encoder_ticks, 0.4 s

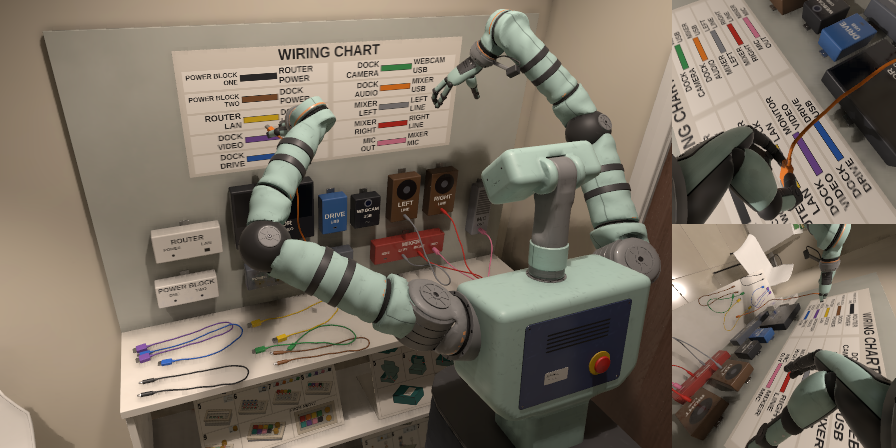R joints 141 44 -69 50 144 -116 -1, 535 -87 605, 44 -29 -85, 27 95 -18, 81, tips 13 -10 103, 18 89 104, 3 90 105. L joints 114 89 -62 97 88 -79 -8, 587 371 554, 65 66 -37, -71 70 1, 6, tips 15 -26 90, 15 -50 92, 5 -39 52. Torso joints 205. Base. Camera -510 611 921, 82 -30 -48, -34 -94 1
3653,2545,1267,2613,3691,726,2033,81,13,-10,103,18,89,104,3,90,105,3343,3061,1341,3157,3055,1149,1957,6,15,-26,90,15,-50,92,5,-39,52,205,0,0,2048

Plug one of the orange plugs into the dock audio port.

3651,2549,1268,2616,3692,727,2033,81,13,-10,103,18,89,104,3,90,105,3343,3061,1342,3158,3055,1153,1955,0,16,-37,85,17,-40,86,5,-39,52,205,0,-3,2048
